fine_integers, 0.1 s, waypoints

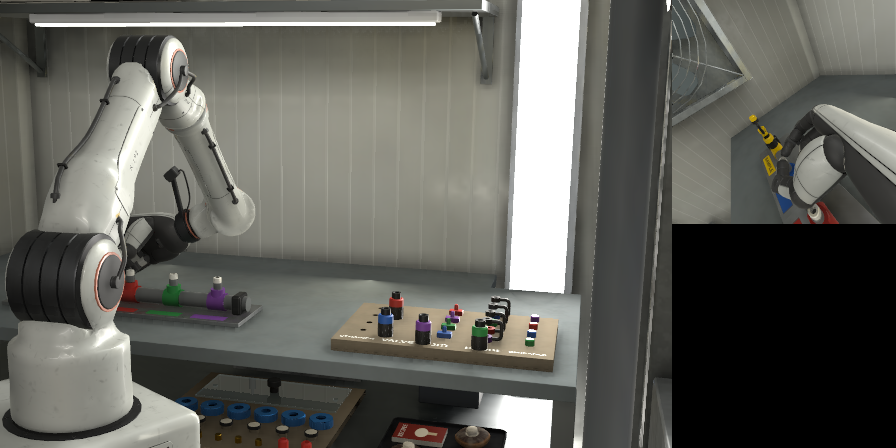R 355 493 76, -85 23 -48, 27 96 -2, 0, tips 24 50 154, 26 80 157, 9 64 89, -15 60 80, -32 59 72. Base. Camera -445 -993 472, 69 70 -19, 71 -70 1
35465,49289,7630,-2974,-20565,-1443,4,2440,5042,15448,2631,7960,15657,918,6393,8863,-1466,6050,7986,-3150,5925,7235,0,0,0

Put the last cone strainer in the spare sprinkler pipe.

35422,49240,7067,-2981,-20566,-1441,0,2531,5683,15164,2716,7416,15381,921,6395,8854,-1410,5995,8039,-3094,5921,7221,-15,4,0
